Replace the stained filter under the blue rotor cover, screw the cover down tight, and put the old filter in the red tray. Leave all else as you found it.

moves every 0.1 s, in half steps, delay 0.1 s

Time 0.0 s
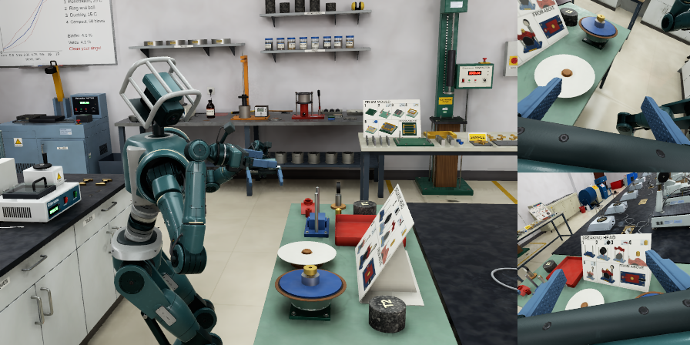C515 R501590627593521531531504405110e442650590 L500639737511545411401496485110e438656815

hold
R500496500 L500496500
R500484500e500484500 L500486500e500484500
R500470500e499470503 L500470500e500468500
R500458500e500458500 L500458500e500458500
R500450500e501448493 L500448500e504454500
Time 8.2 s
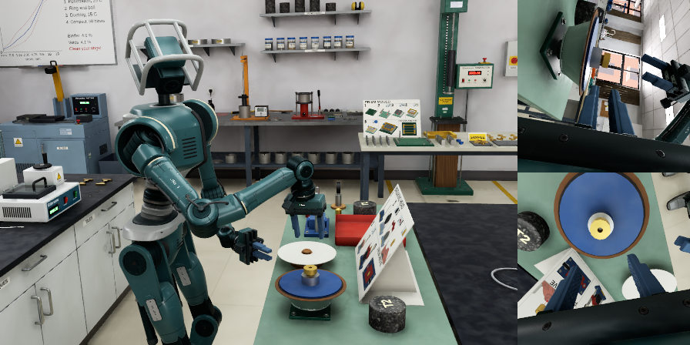C515 R529648610511599510411505544064e456617579 L501670638565500424500400500015e446654751

R497544486489524513500
R498528492491516509500
R500512496
hold
R500500500500500500500
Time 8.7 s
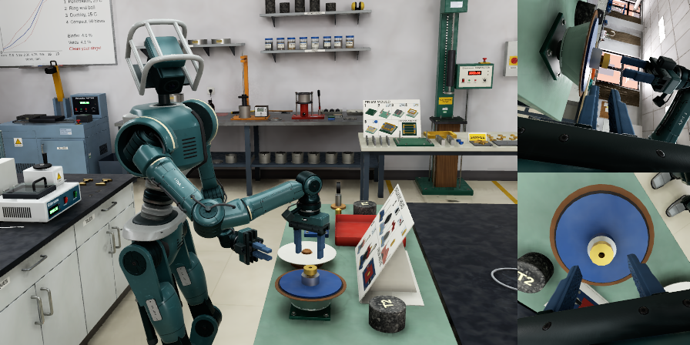C515 R528658606500600500421500561064e459619583 L501669638566500425500400500015e446654750

hold
R500506500
R502524499
R504542498
R504548500
R504546498
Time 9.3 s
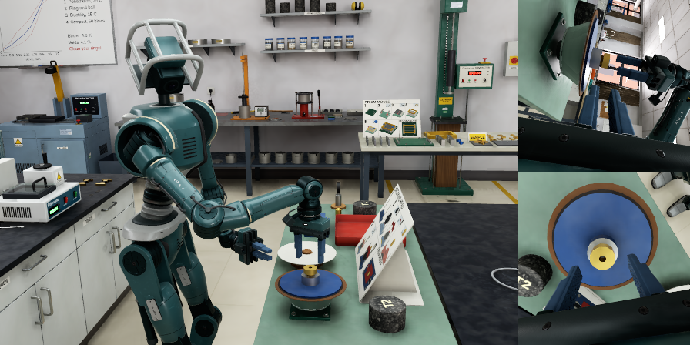C515 R529663606500600500421500561064e458620583 L501669638566500425500400500015e446654750

R502540499
R500532500
R500518500
hold
hold
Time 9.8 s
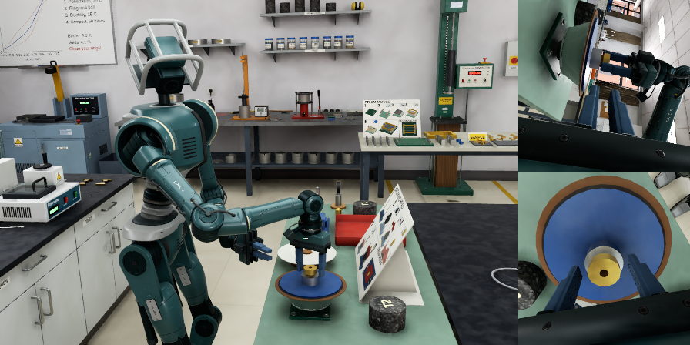C515 R529672606500600500421500561064e457623585 L501669638566500425500400500015e446654750

R500498500500500500460
R500500500500500500460
R500500500500500500460
R500500500500500500460
R500500500500500500460
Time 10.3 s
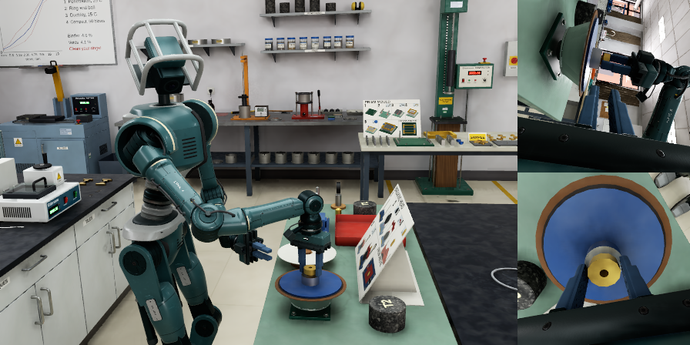C515 R529673606500600500421500561040e457623585 L501669638566500425500400500015e446654750

hold
R502500499500490500500
R502500499500450500500
R502500499500410500500
R502500499500390500500
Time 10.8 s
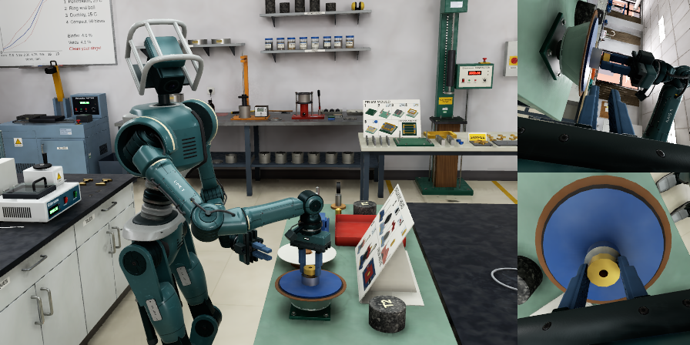C515 R529673606500600500417500555039e457622584 L501669638566499425500400500015e446654750

R502500499502388499500
R502500499502388499500
R502500499500388500500
R502500499499386498500
R502500499501386497500
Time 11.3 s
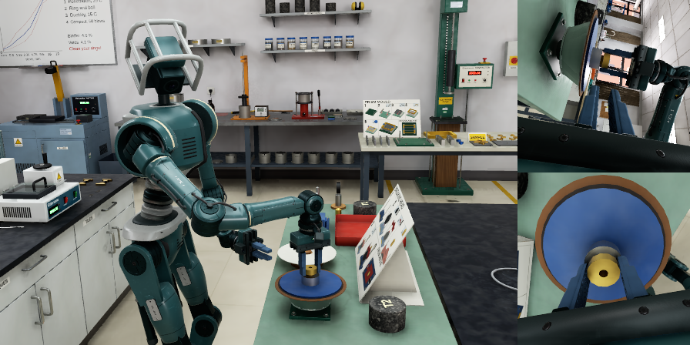C515 R529672606499600500413499450039e459617581 L501669638566499425500400500015e446654750

R503500501501388497500
R503500501502390499500
R503500501502388499500
R503500501502386499500
R503500501502388499500
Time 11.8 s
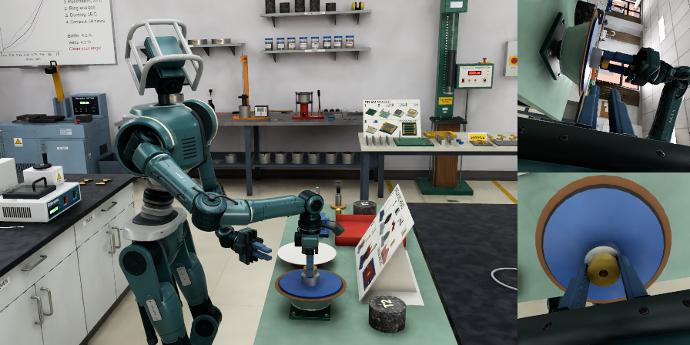C515 R529672606499600499499499400039e460612578 L501669638566499425500400500015e446654750

R503500501504388498500
R503500501504388498500
R503500501502388499500
R502500504502388499500
R502500504502386499500
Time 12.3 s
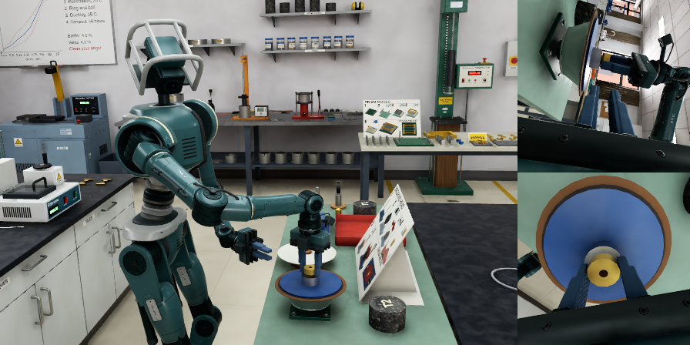C515 R529672606500600499586500448039e460608577 L501669638566500425500400500015e446654750

R501500502502388499500
R501500502502388499500
R501500502502388499500
R501500502502388499500
R501500502502388499500
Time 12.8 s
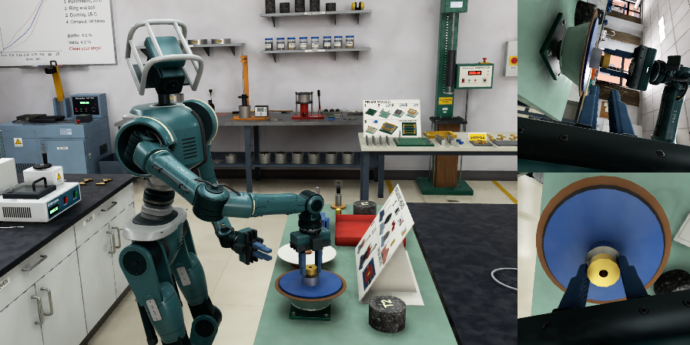C515 R529672606500600500592500539039e461605576 L501669638566500425500400500015e446654750

R499500503502388499500
R499500503502388499500
R499500503502398499500
R498500501502438499500
R498500501502478499500
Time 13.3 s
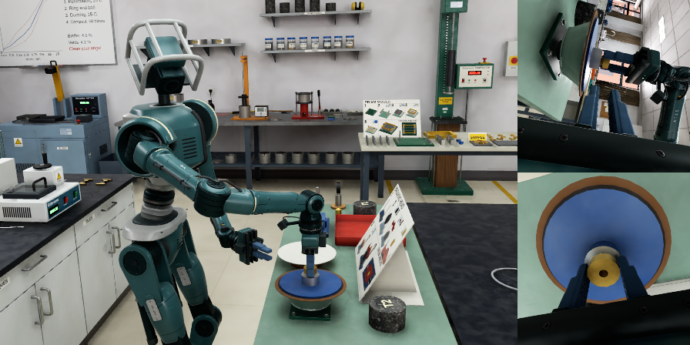C515 R529672606500600499506501600039e462602576 L501669638566500425500400500015e446654750

hold
hold
R500500500501544502510
R500500500501588502500
R500500500500606500500e492516502
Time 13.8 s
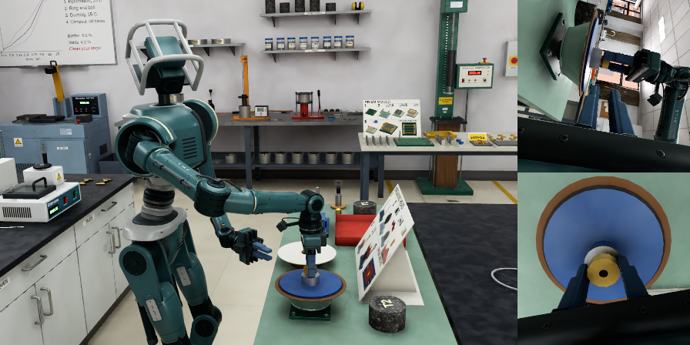C515 R529672606500600500508501600045e463602576 L501669638566500425500400500015e446654750

R500500500500606500500
R500500500500604500500
R500500500500606500500
R500500500500606500500
R500500500500606500500
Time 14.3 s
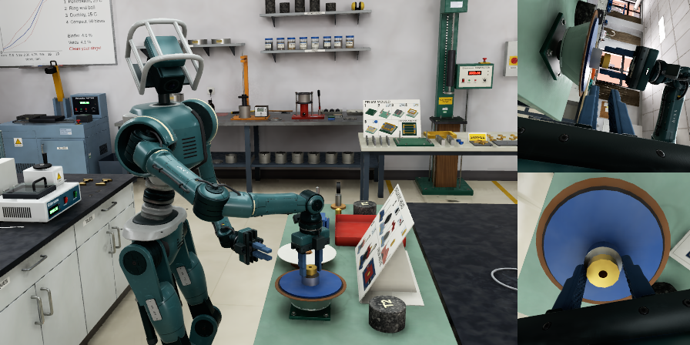C515 R529672606500600500587500549049e461606576 L501669638566500425500400500015e446654750

R500500500500604500500
R500500500500604500500
R500500500498604501500
R500500500499606503500
R500500500500606500500
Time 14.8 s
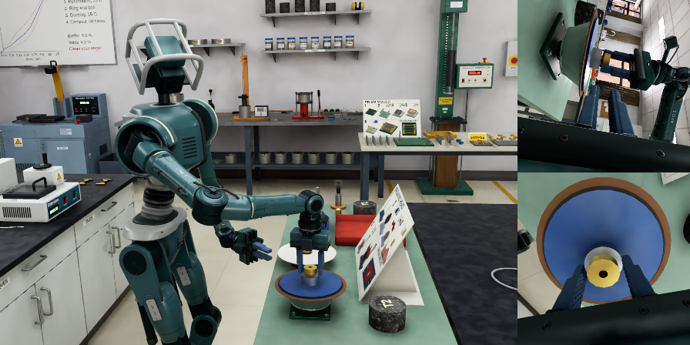C515 R529672606500600500593500464049e460608577 L501669638566500425500400500015e446654750

R500500500500606500500
R500500500500606500500
R500500500500604500500
R500500500500604500500e495520507
R500502500499606503500
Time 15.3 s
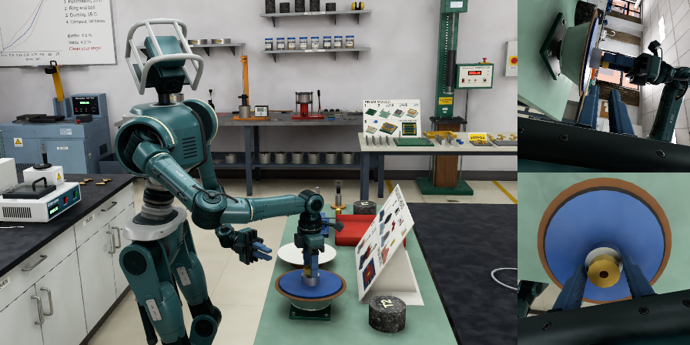C515 R529672606500600500513500401049e460611578 L501669638566500425500400500015e446654750

R500500500499606503500
R500500500500606500500
R500500500500604500500
R500500500500604500500
R500500500498604501500
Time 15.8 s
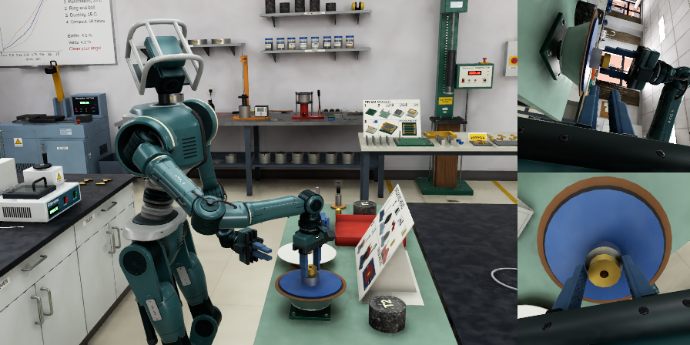C515 R529672606500600500425500434049e459616580 L501669638566500425500400500015e446654750

R500500500498606501500
R501500502501606502500
R500500500501606502500
R499500498500606500500
R500500500500598500500e495522516
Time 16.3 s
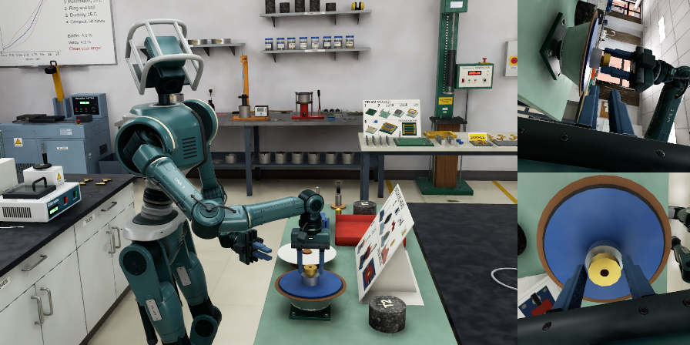C515 R529672606500600500403500525049e458620583 L501669638566500425500400500015e446654750

R501500502500562500500
hold
R500500500
hold
R500500500500496500460
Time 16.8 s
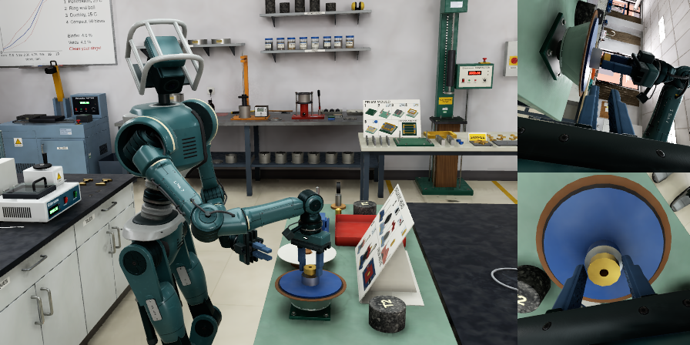C515 R529672606500600500425500566049e457623585 L501669638566500425500400500015e446654750

R500500500500480500460
R500500500500460500460
R499500498500430500490
R501500497500404500490
R501500497499394498490
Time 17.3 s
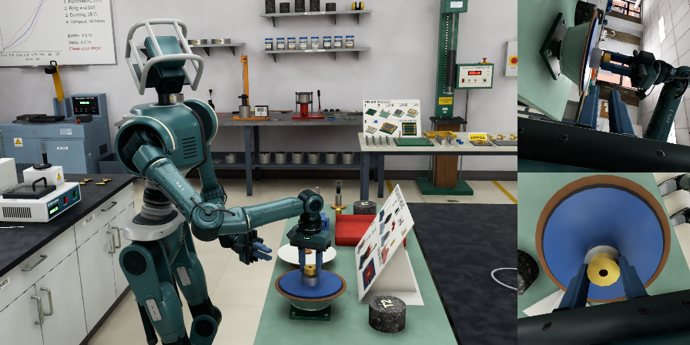C515 R529672606500600500409500541039e457621584 L501669638566500425500400500015e446654750

R501500497499392498500
R502500499499390498500
R502500499499390498500
R504500498501390497500
R504500498501392497500
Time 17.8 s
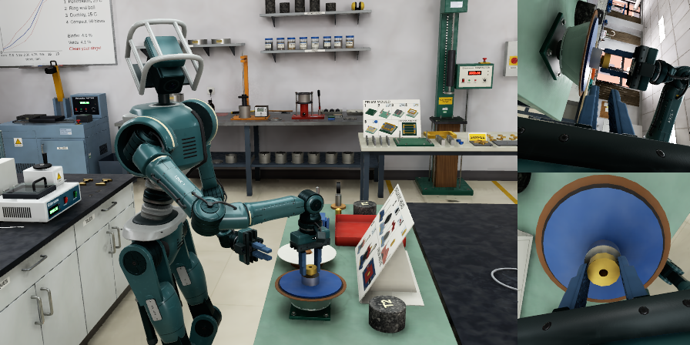C515 R529672606499600500416499445039e459616581 L501669638566499425500400500015e446654750

R504500498501392497500
R504500500501390497500
R504500500501390497500
R504500500504392498500
R504500500504392498500
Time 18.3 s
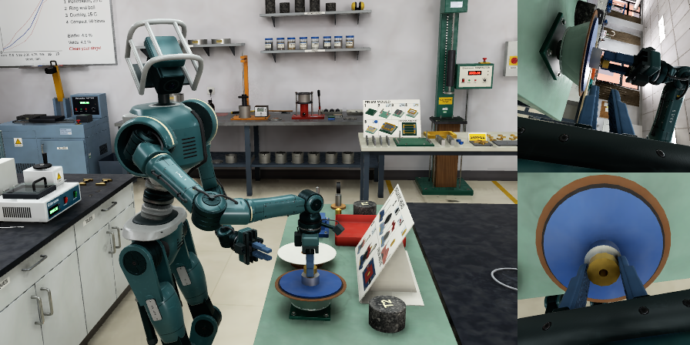C515 R529672606499600499491499400039e460612578 L501669638566499425500400500015e446654750

R504500503502392499500
R504500503502390499500
R504500503502390499500
R504500503502390499500
R502500504502390499500
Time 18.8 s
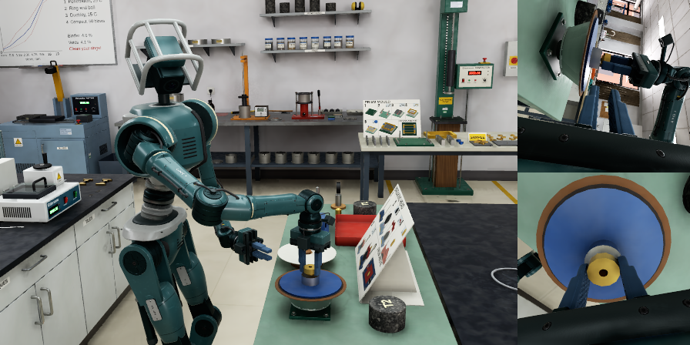C515 R529672606500600499585500448039e461608577 L501669638566500425500400500015e446654750

R502500504502390499500
R502500504502390499500
R502500504502392499500
R500500504502392499500
R499500503502390499500
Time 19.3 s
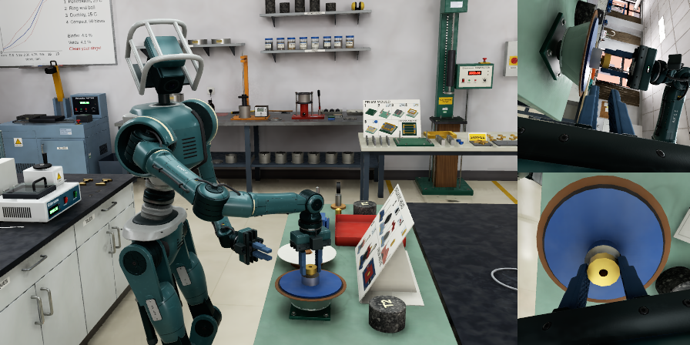C515 R529672606500600499590500544039e462605576 L501669638566500425500400500015e446654750

R499500503503390501500
R499500503503390501500
R499500503502398499500
R498500501502436499500
hold
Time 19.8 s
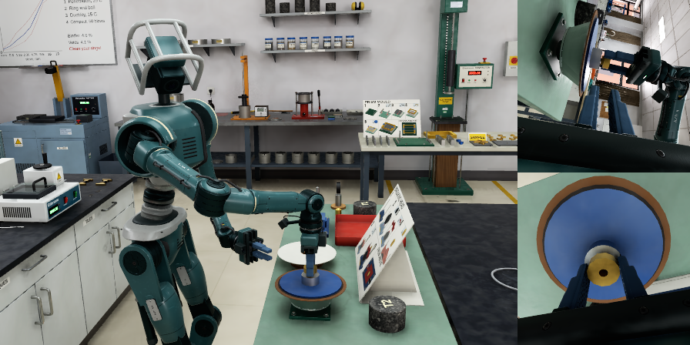C515 R529672606500600499520501598039e462602576 L501669638566500425500400500015e446654750

hold
hold
R498500501501546502510
R498500501501592502500
R500500500500612500500e495518503
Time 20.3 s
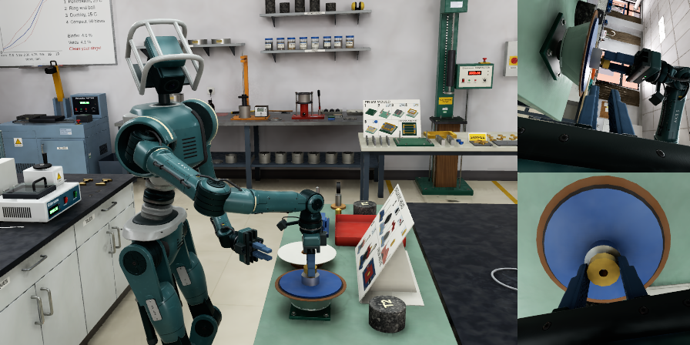C515 R529672606500600499505501600039e462602576 L501669638566500425500400500015e446654750

R500502500500614500500
R500502500500612500500
R500500500500612500500
R500500500500612500500
R500500500500612500500
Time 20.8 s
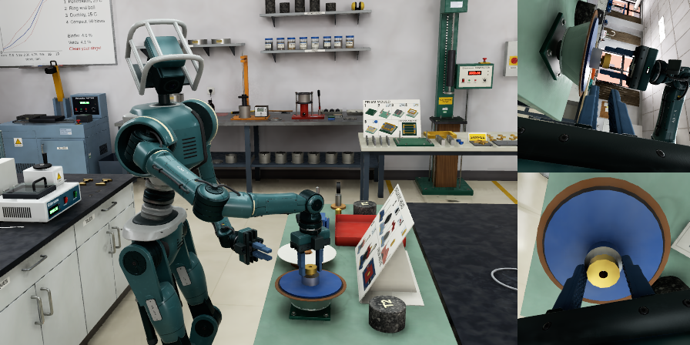C515 R529672606500600500592500538049e461606576 L501669638566500425500400500015e446654750

R500500500500612500500
R500500500500614500500
R500500500500612500500
R500500500501612502500
R502500499500612500500
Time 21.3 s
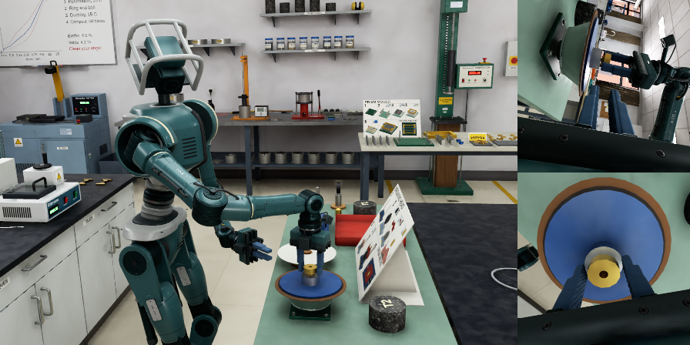C515 R529672606500600500580500440049e460609577 L501669638566500425500400500015e446654750

R500500500498612501500
R498500501499612503500
R500500500500612500500
R500502500500612500500
R500500500500612500500e495522512
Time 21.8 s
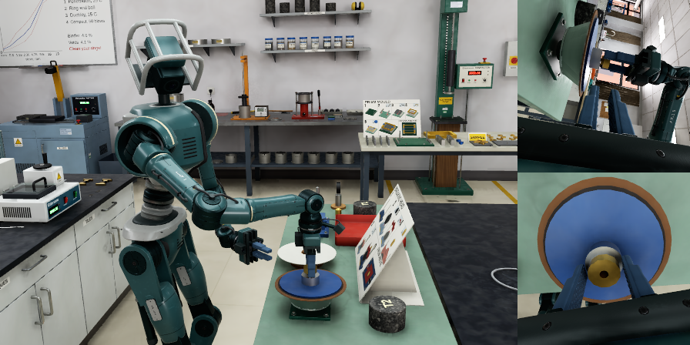C515 R529672606500600500499500400049e459612578 L501669638566500425500400500015e446654750

R500500500500614500500
R500500500499612503500
R500500500499612503500
R500500500500612500500
R501500502500612500500
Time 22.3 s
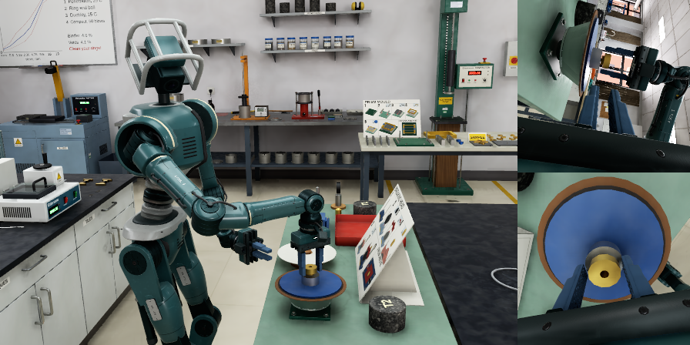C515 R529672606500600500408500460049e458617581 L501669638566500425500400500015e446654750

R502500499500612500500
R500502500498614501500
R500500500501606502500
R500500500501566502500
R500500500500524500500
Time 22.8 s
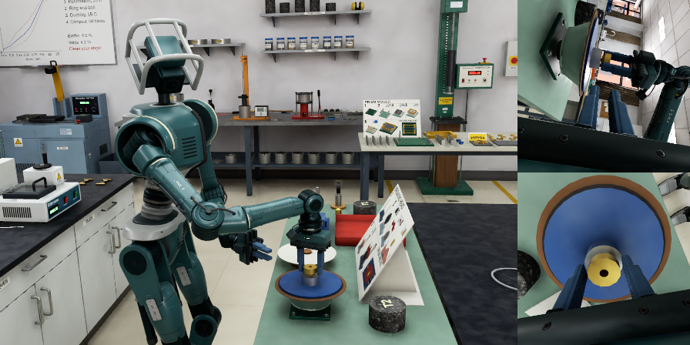C515 R529672606500600500419500558049e457621584 L501669638566500425500400500015e446654750

hold
R500500500
R500500500500496500460
R500500500500480500460
R500500500500458500460
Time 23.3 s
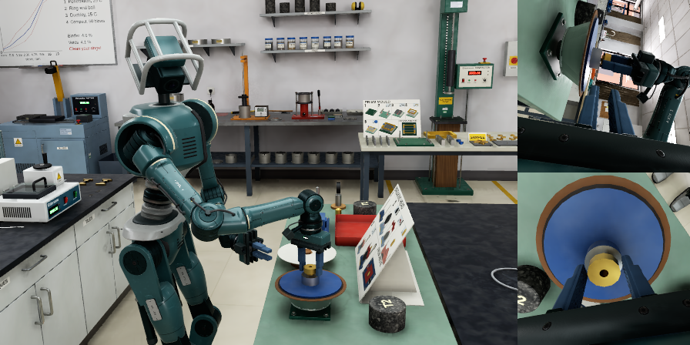C515 R529672606500600500425500566049e457622585 L501669638566500425500400500015e446654750

R500500500500428500461
R501500497499404498500
R501500497499394498500
R501500497499392498500
R502500499499392498500
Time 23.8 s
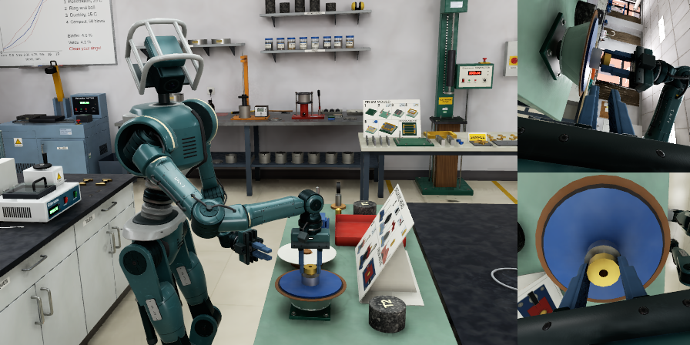C515 R529672606500600500400500503038e458618582 L501669638566499425500400500015e446654750

R502500499501390497500
R504500498501390497500
R504500498501392497500
R504500498501390497500
R504500500502390499500
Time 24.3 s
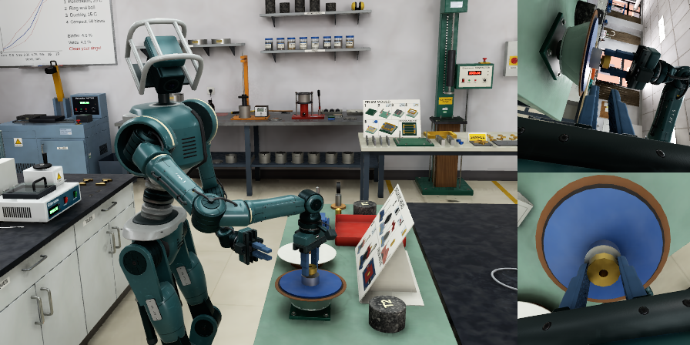C515 R529672606499600499445499417038e459614579 L501669638566499425500400500015e446654750

R504500500504390498500
R504500500504392498500
R504500500504390498500
R504500503504390498500e500494496
R504500503504392498500
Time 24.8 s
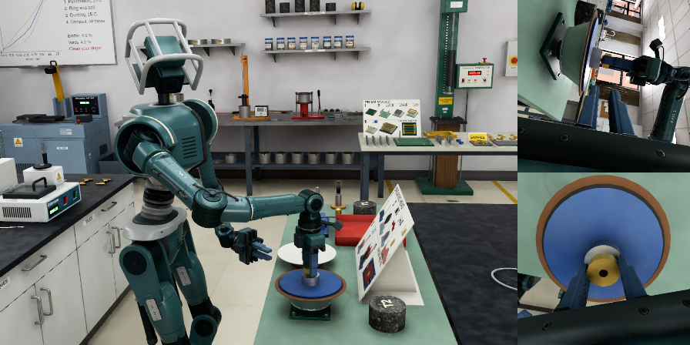C515 R529672606499600499532499405038e460610577 L501669638566499425500400500015e446654750

R504500503504390498500
R504500503503390501500
R502500504503390501500
R502500504503392501500
R502500504503390501500
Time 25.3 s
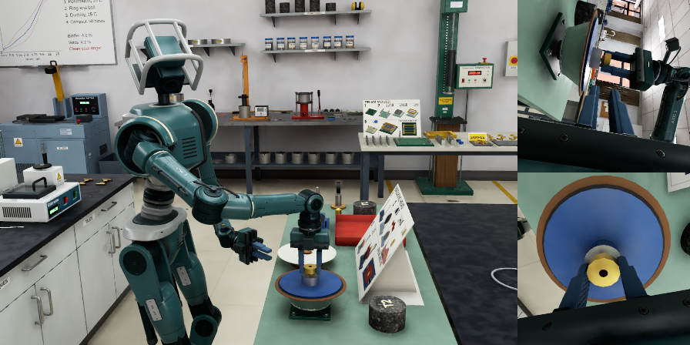C515 R529672605500600499597500477038e461607576 L501669638566499425500400500015e446654750

R500500504503390501500
R500500504503392501500
R499500503503392501500
R499500503503390501500
R499500503503390501500
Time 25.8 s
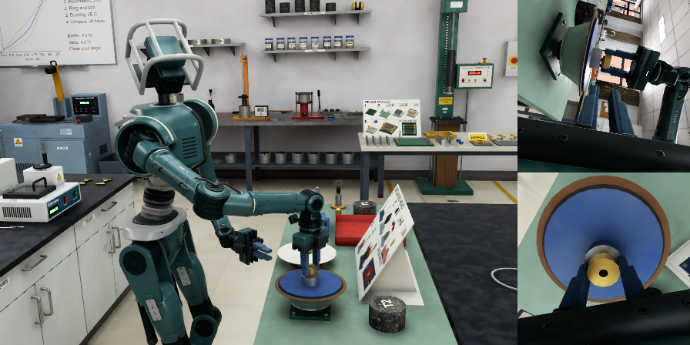C515 R529672606500600499564500577038e462604576 L501669638566500425500400500015e446654750

R499500503503398501500
R498500501501436502500
R498500501501476502500
hold
hold
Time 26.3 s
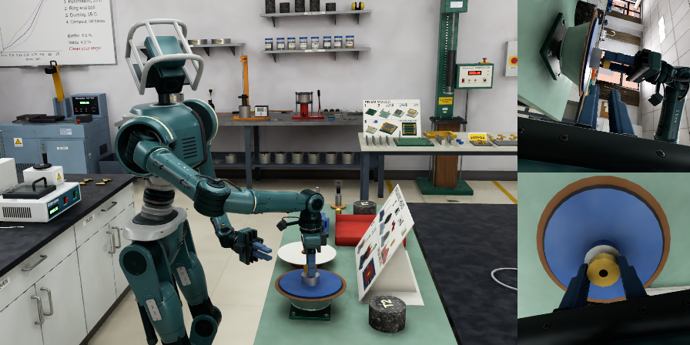C515 R529672606500600499500501600038e462602575 L501669638566500425500400500015e446654750

R498500501501544502511
R498500501501586502500
R498500501501602502500
R500500500500604500500
R502500499500606500500
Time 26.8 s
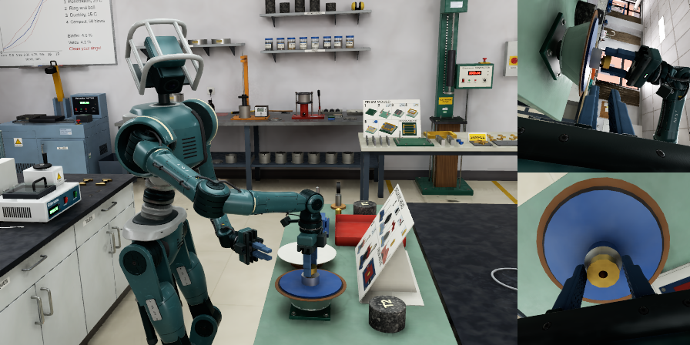C515 R529672606500600500548500588049e462603576 L501669638566500425500400500015e446654750

R500500500500606500500
R500500500500604500500
R500500500500604500500
R500500500500606500500
R500500500501604502500
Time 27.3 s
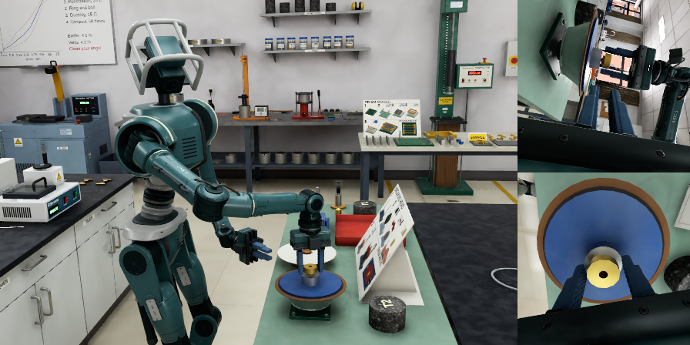C515 R529672606500600500600500510049e461606576 L501669638566500425500400500015e446654750

R500500500501604502500e497518506
R500500500498604501500
R500500500498606501500
R502498499500604500500
R500500500500604500500
